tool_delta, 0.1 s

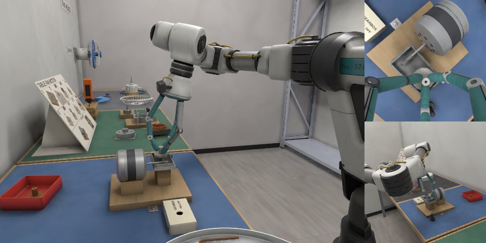R -56 248 686, -25 97 -2, -52 -12 85, 9, tips 0 -11 199, 10 5 200, -9 5 199. Camera 357, 0 24 97, 100 0 0

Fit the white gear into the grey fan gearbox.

R499499506500500500491t500506498i493495497m507495497
